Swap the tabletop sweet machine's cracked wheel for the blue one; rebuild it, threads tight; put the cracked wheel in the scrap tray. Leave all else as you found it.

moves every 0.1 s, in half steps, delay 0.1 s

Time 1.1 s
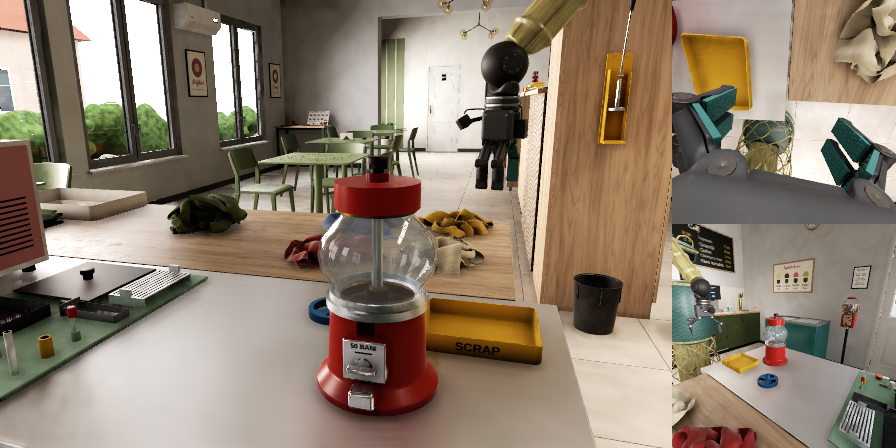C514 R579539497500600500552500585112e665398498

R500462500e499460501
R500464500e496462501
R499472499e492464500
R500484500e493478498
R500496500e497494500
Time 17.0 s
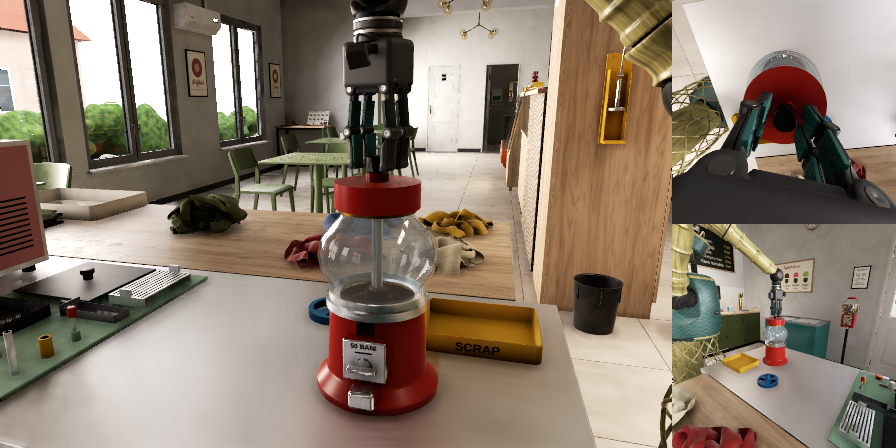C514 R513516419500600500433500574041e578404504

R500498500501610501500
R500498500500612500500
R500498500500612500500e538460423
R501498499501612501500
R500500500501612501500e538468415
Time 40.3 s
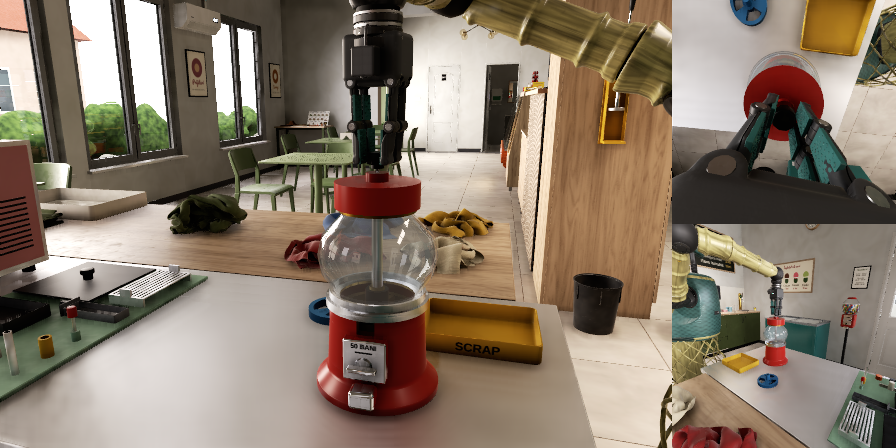C514 R512514419500600500588501453026e560442529

R501500499500500500500
hold
R501496499
R501486499
R500470500
R501454504
R505450517e512492516
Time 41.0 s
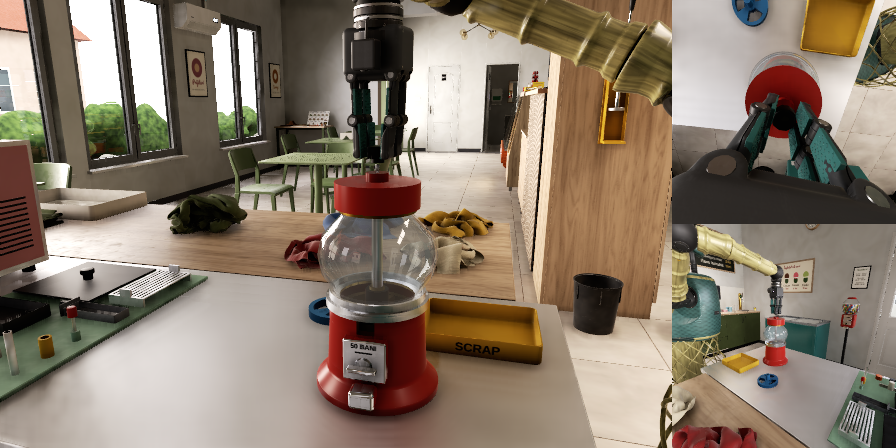C514 R512511419499600500589501454026e561440529

R509464541500504500500e520502539
R512486565501508499500e531506556
R515506585501512499500e538518572
R518520595500516500500
R517530597500522500500
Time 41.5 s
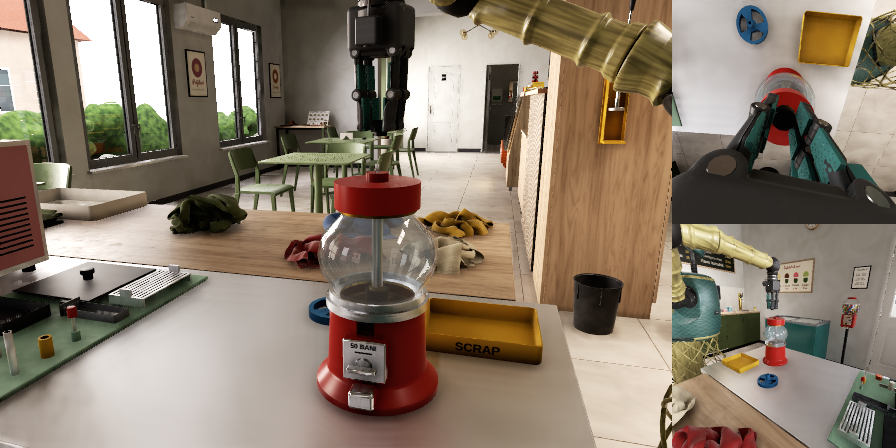C514 R515505433499600500586501449026e568441540

R517536594501526499500
R517544591501526499500e545540573
R516550587501526499500e545546571
R515556585500528500500e545546565
R515562580500528500500e544548561
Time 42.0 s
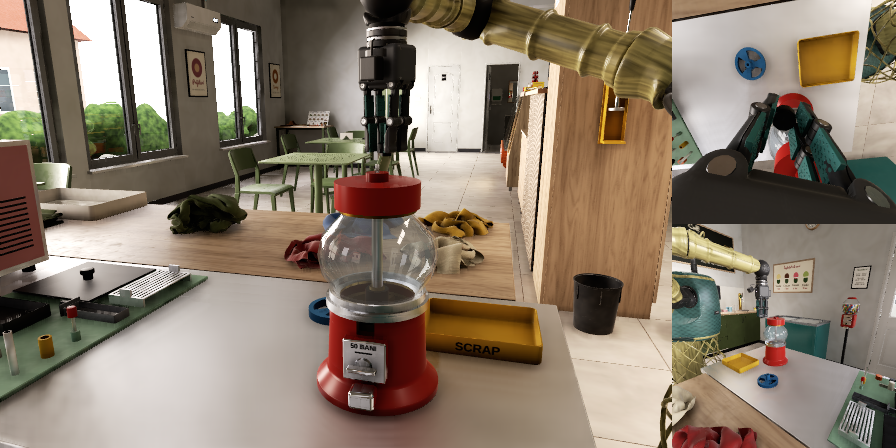C514 R519516458500600500572500431026e581451562

R515568574501528501500e542546554
R514574570503528500500e538548546
R511578564501526499500e534550542
R510584557500526500500e531546536
R508590550500526500500e527546532
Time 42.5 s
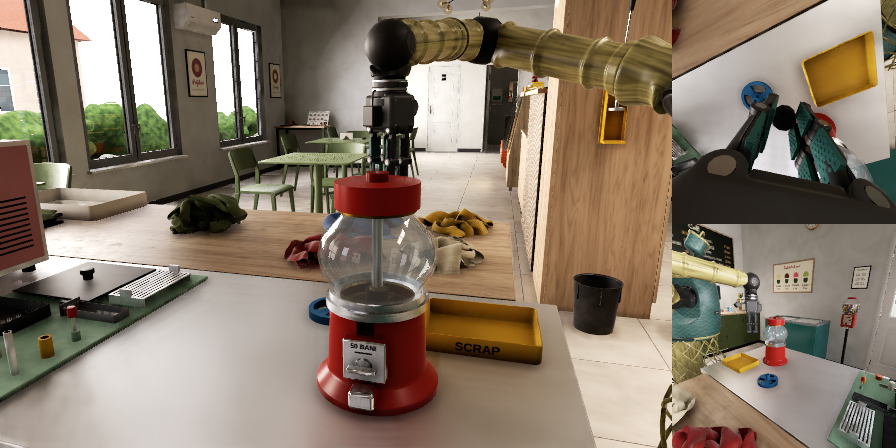C514 R523535479500600500552500414026e592464576

R510592543501526501500
R508594534501528501500
R506596530500528500500
R504596524500526500500
R504600518499522501500e497532503
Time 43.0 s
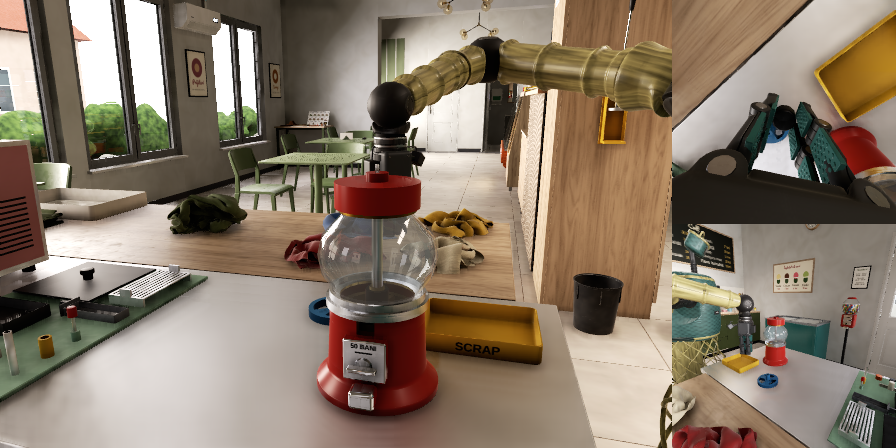C514 R524561490500600500528500404026e596474582

R504602513500518503500e490532498
R503600509501512501500e483528494
R501588504500506500500
R500572500
R501550499
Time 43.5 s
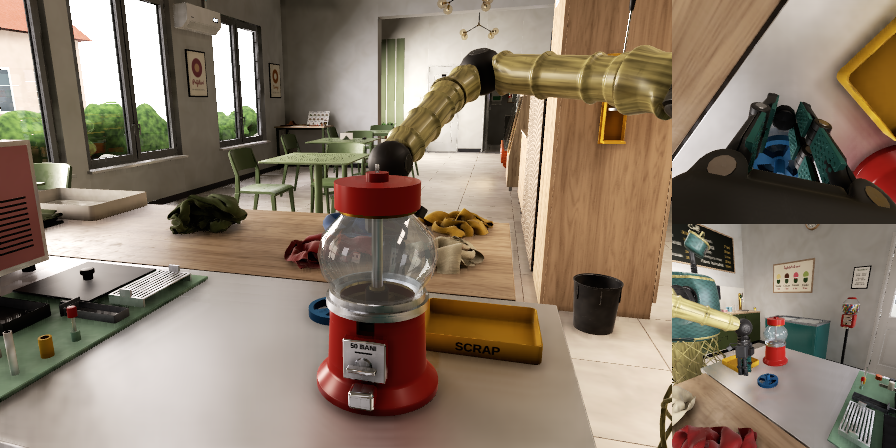C514 R525588494500600501514501401026e592481580

R501532499
R501518499
R500510497
hold
hold
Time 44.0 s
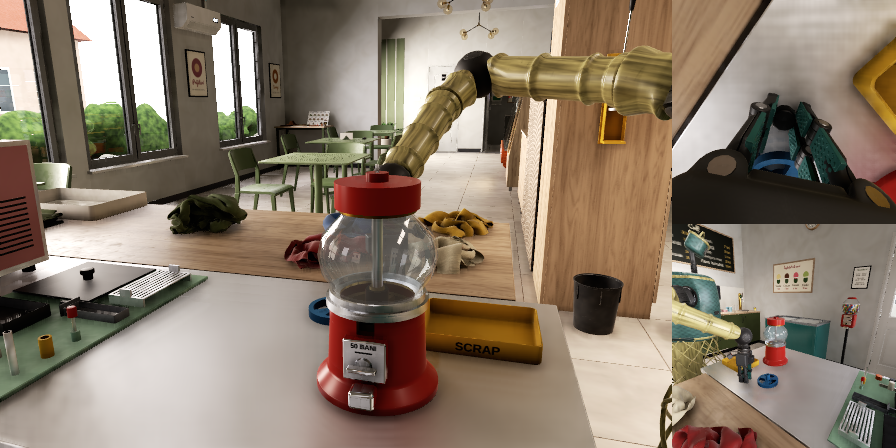C514 R525597494500600500514500401026e589483578

R500500500500502500522
hold
hold
hold
R501486499
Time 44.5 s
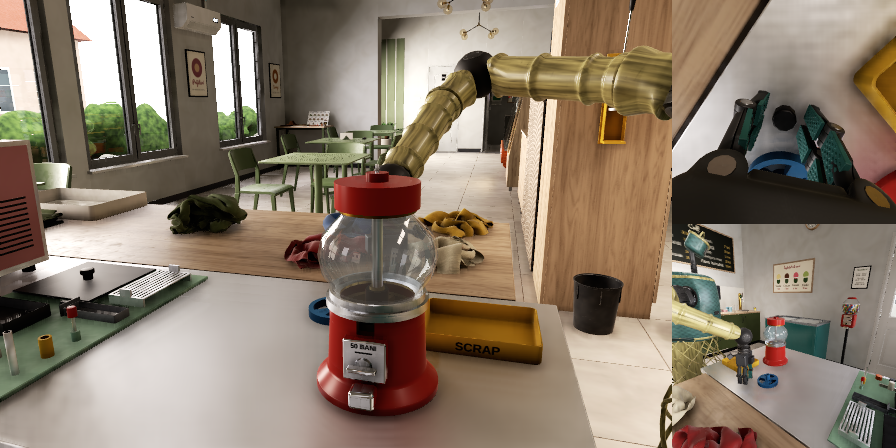C514 R525597494500600500513500401048e589483578

R501468499
R500442497e521492513
R500418494500506500500e525488515
R499400487500520500500e522478512
R496396479500534500500e511470503
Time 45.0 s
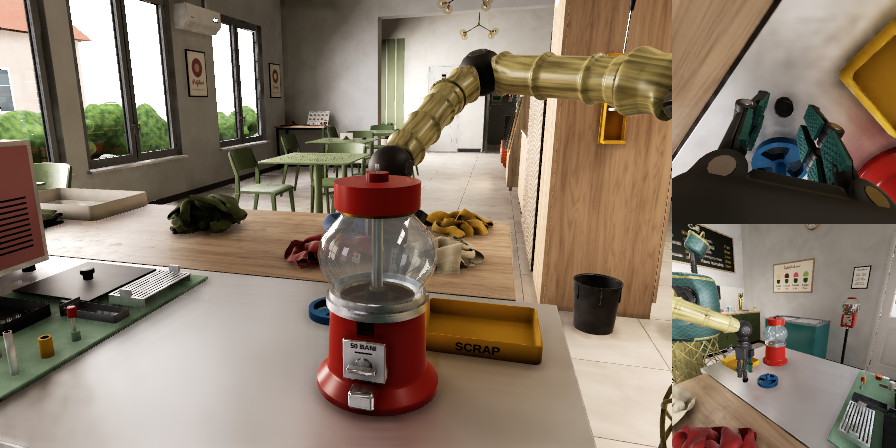C514 R525585494500600500511500401048e593481581

R495396469501550499500e497468494
R494398459501566499500e488464487
R492402450500576500500e478458477
R490406443500578500500e473456471
R489410436501580499500
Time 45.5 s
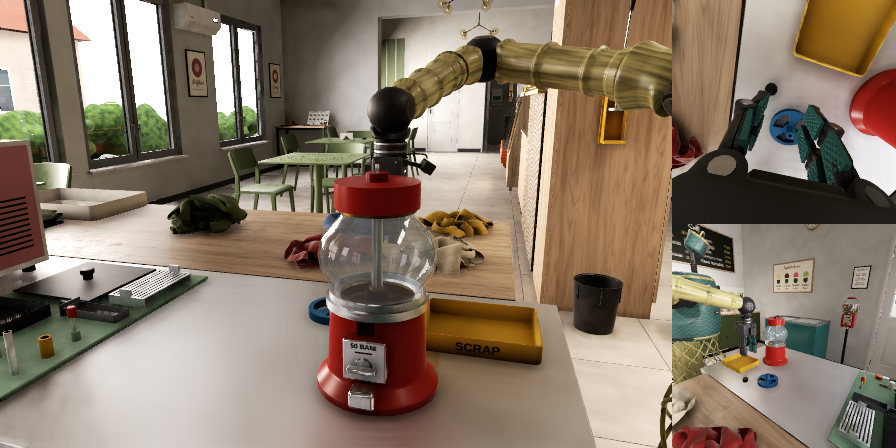C514 R524558485499600500462500408048e593472579

R489416430501578499500
R488418426500578500500
R488422423500578500500e462442448
R487424422500580500500e461442441
R485430418500580500500e461440435
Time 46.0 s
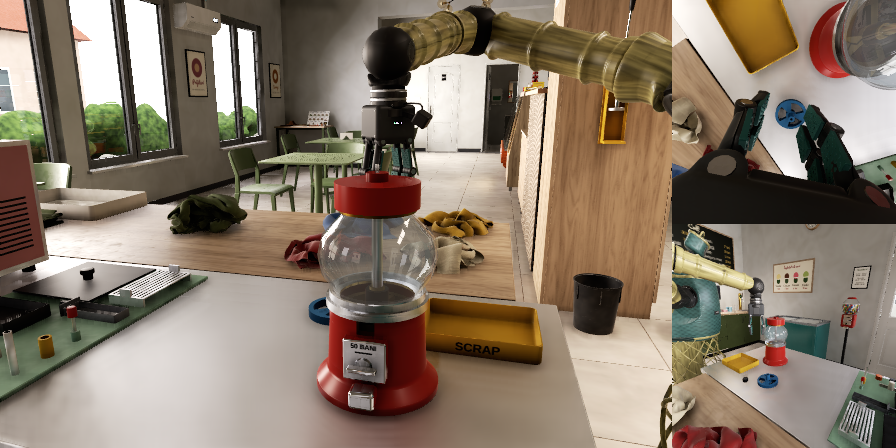C514 R521535466499600500409500458048e583456567

R485432415500578500500e464436430
R486434412500578500500e467436424
R486438409499580501500e470438421
R486440409499576501500e473438419
R486446409500566500500e476440416
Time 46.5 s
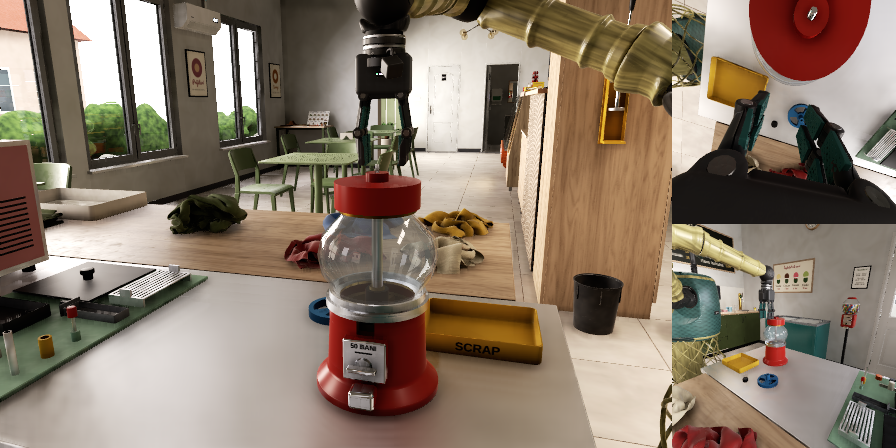C514 R517516443500600501405500531048e574439547

R484454410500552500500e477450414
R485472420500534500500e478468427
R489492436499518501500e478484444
R494514464499508501500
R498526486
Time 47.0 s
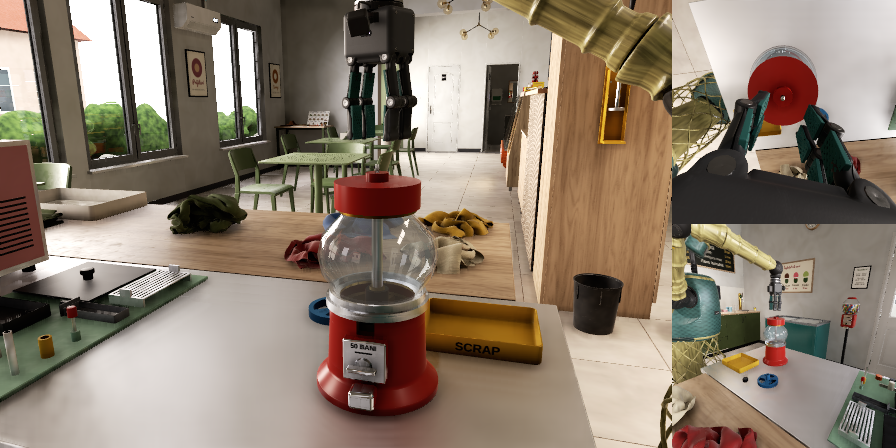C514 R513507421500600501426499567048e567428526

R500524497
R501514499
R501506499
hold
hold
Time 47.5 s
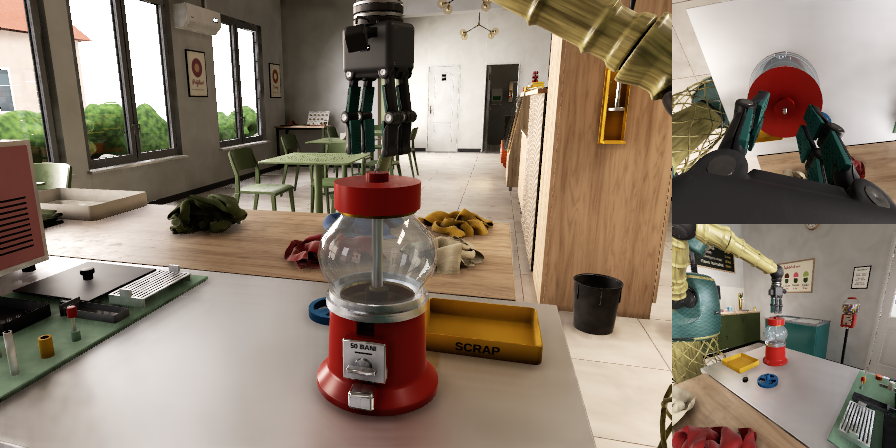C514 R513512419500600500427500568048e565429524

R500500500
hold
R500502500
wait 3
R499510501
R500522503
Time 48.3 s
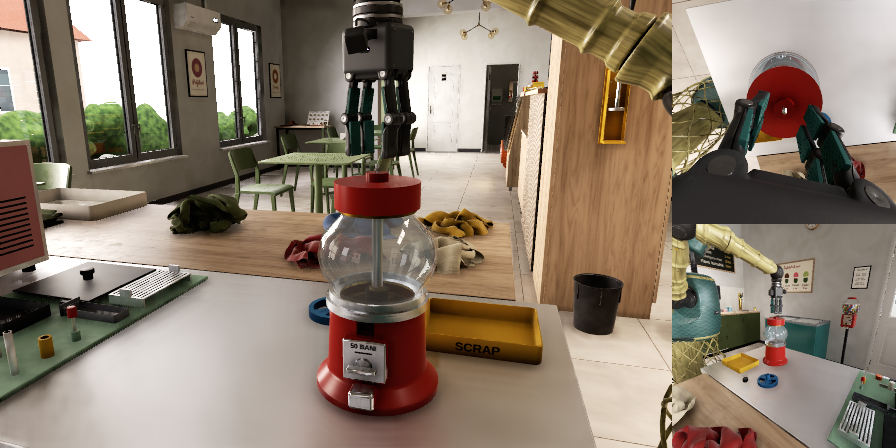C514 R512512419500600500426500568048e565429524

R500530503
R500530500e492514500
R500522497e492514500
R501512499
R500504500
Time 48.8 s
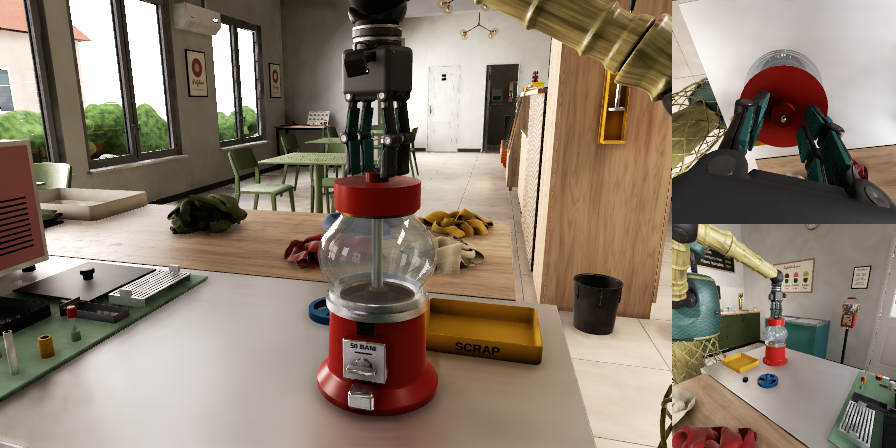C514 R512519420500600500426500568048e564432524

R500502500
hold
R501500499
hold
hold
hold
